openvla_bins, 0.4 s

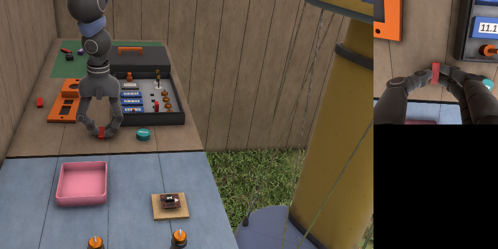R -250 12 1077, -7 85 52, 98 -3 19, 13, tips 0 -19 176, 15 17 178, -15 16 178. Base. Camera 1412, 7 -85 -52

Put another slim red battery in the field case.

96 134 114 128 128 128 0 128 128 128 128 128 128 128 128 128 128 128 128
